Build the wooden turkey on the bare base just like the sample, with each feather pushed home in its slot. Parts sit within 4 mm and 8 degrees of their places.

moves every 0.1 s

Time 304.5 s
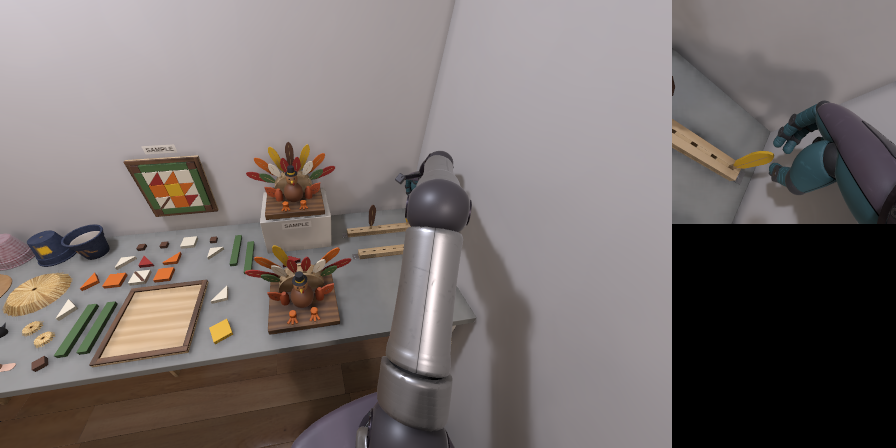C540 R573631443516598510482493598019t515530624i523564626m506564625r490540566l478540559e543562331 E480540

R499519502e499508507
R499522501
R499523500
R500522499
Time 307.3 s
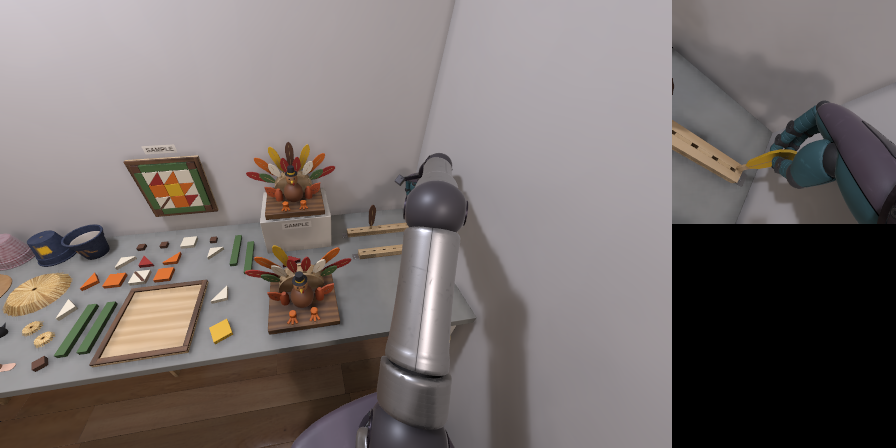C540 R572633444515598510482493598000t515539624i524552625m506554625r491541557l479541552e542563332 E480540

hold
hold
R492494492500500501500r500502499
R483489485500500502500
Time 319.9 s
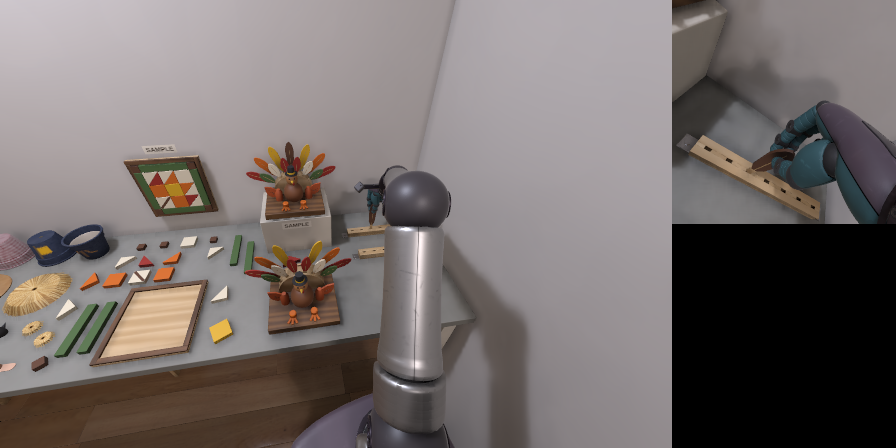C540 R535640438499600507483493598000t515538624i524552625m507552625r490540561l479540555e531556327 E480540

R500480499
R500479499r500501497l500500498
R500484499
R500490499
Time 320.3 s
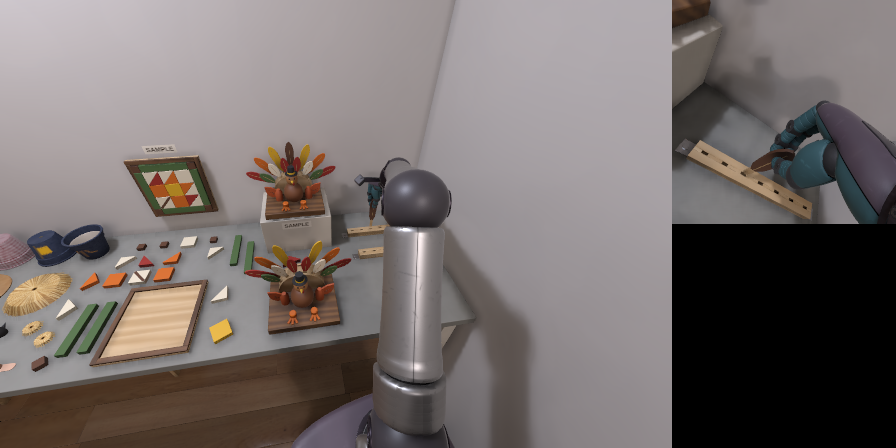C540 R535634438499600507483493598000t515538624i524552625m507552625r490541558l479540553e531554325 E480540

Rr499501499l500501499
hold
hold
R494497492r500501499l500501499
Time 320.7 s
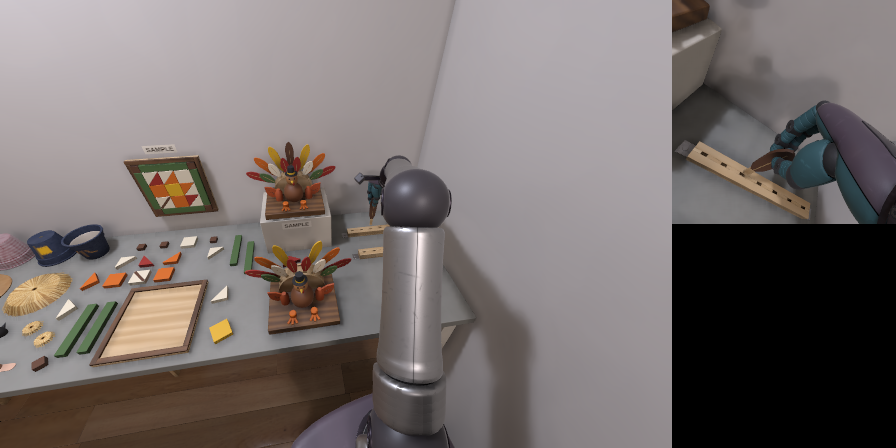C540 R535633438499600507483493598000t515538624i524552625m507552625r490541557l478541552e530554325 E480540

R486494484
R474490471
R464487462
R457485455
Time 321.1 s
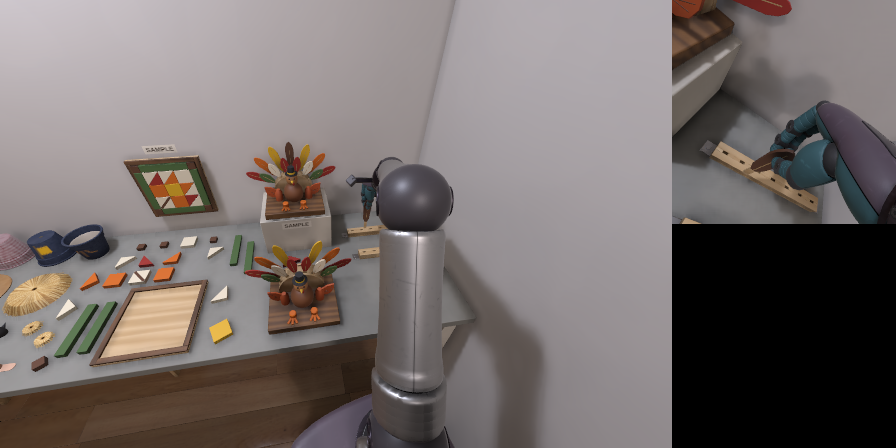C540 R527630429499600507483493598000t515538624i524552625m507552625r490542556l478542551e527549318 E480540

R455484452501500499500
R455484451
R454484451
R455484451500499499500
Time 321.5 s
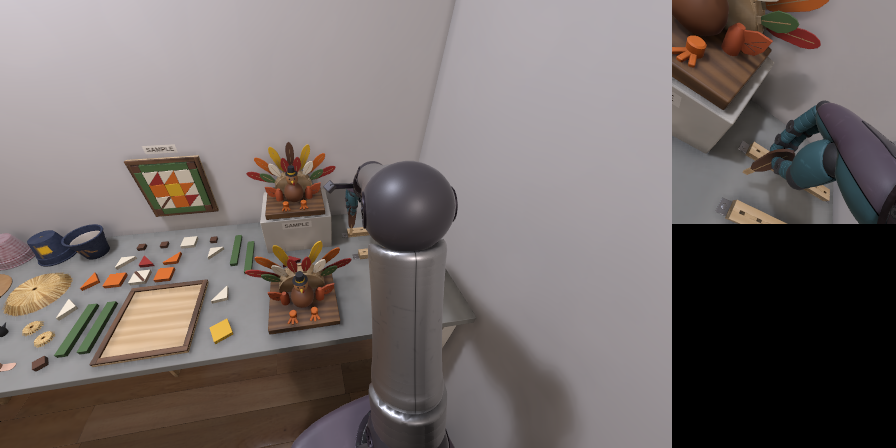C540 R512625414500600508483492598000t515538624i524552625m507552625r490542556l478542551e521541304 E480540

R454484451
R454484451
R454484451
R455484451
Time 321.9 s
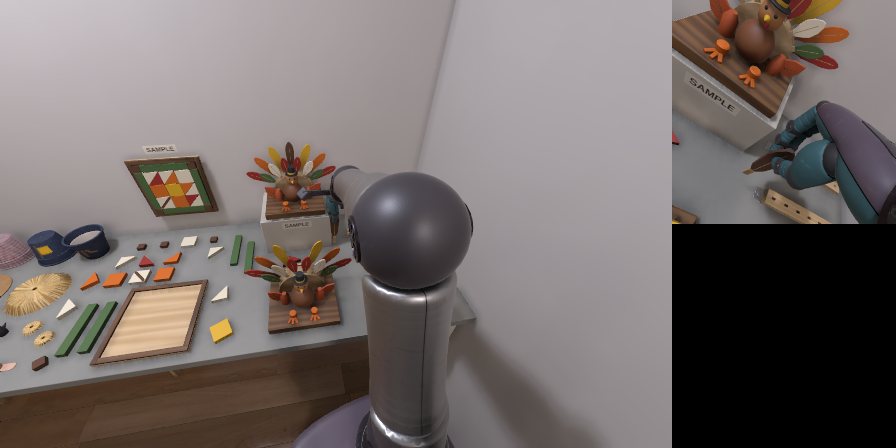C540 R496619396501600509482492598000t515538624i524552625m507552625r490542556l478542551e515535287 E480540

R455484451501500500500
R455484451
R455484451501499500500
R456486453t502514495i498494498m498492496r500501499
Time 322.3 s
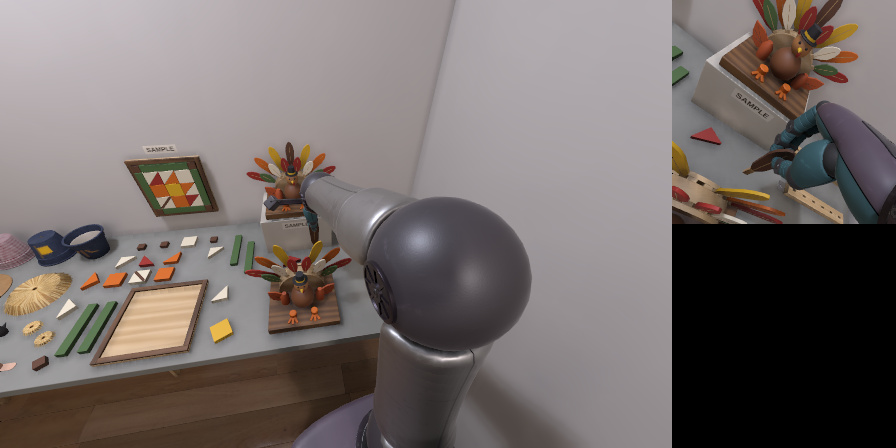C540 R483615383501600510482491598000t515538624i524552625m507552625r490542556l478542551e517533274 E480540

R460490456
R470500467500500499500
R482508480
R492510490
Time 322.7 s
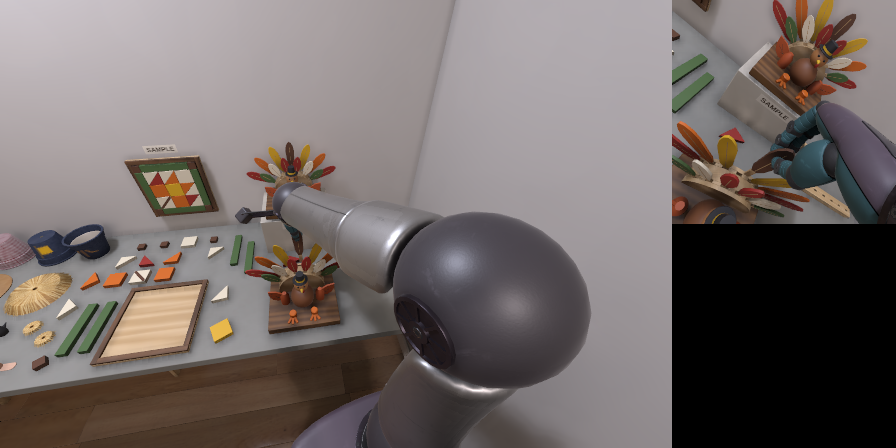C540 R472614371502599510482491598000t515538624i523553625m505551625r490543556l478542551e521532269 E480540

hold
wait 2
R501500500
hold
R501500500500499501500
